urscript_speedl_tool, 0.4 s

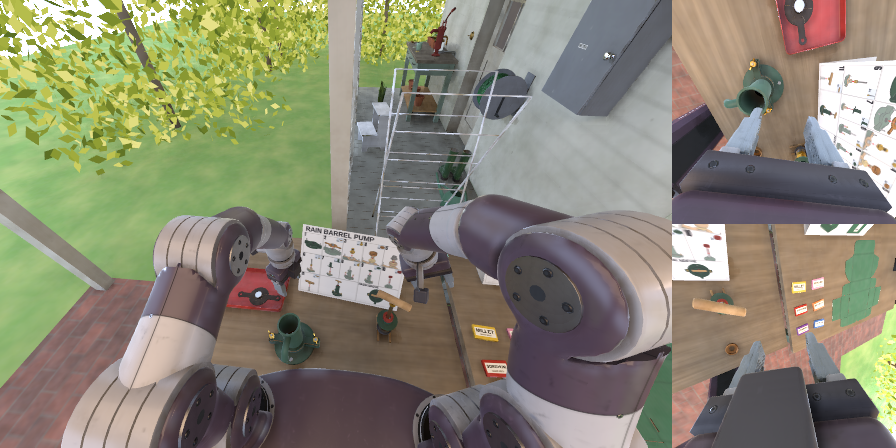R 237 520 303, 47 88 2, 88 -47 -5, 60. L -143 658 384, 0 100 1, 49 0 87, 60. Base. Camera 959, 0 72 69, 100 0 0

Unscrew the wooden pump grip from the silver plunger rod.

speedl(in_tool([0.006, -0.055, 0.018, 0.27, -0.38, 1.84]), a=5) # right
rq_move(93) # right
speedl(in_tool([0.000, 0.000, 0.000, 0.00, 0.00, 0.00]), a=5) # left
rq_move(93) # left
set_base([0.000, 0.000, 0.000])
